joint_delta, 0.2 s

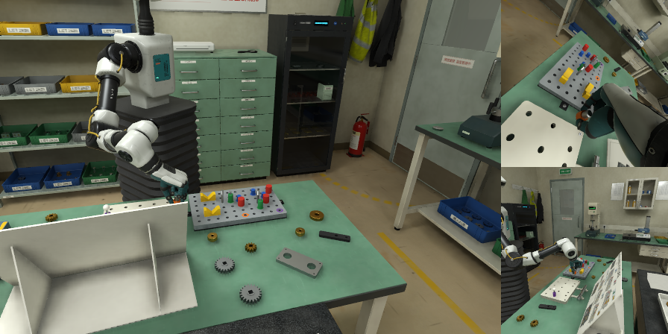R joints 29 34 86 61 -88 -46, 522 -367 82, -1 0 -100, 66 75 0, 7, tips 15 32 124, 16 62 125, 7 45 63, -10 41 57, -22 41 51. Torso joints 352. Base. Camera 1183 -925 624, -51 74 -45, 82 58 3

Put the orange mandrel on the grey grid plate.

R534422489373523589493t501515495i502484495m500500500r500502499l500500500 B500500500
